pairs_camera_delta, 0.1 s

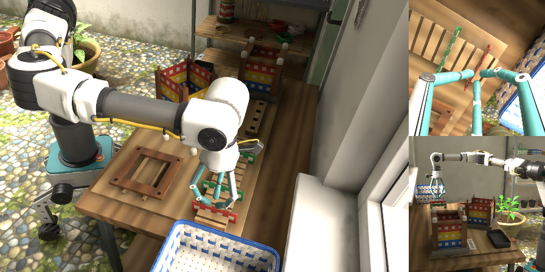R 24 156 755, -5 74 67, -33 62 -71, 13, tips 0 -13 199, 11 6 199, -11 7 200. Base. Camera 1481, 5 -75 -67

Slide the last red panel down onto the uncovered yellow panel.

position x=+2 y=+8 z=+2 rotation rx=-0.4 ry=+0.1 rz=-0.5 grip=-1 thumb thumb_x=+0 thumb_y=+0 thumb_z=+0 index index_x=-1 index_y=+0 index_z=+0 middle middle_x=+0 middle_y=+0 middle_z=+0 | base forward=+0 left=+0 turn_left=+0.0
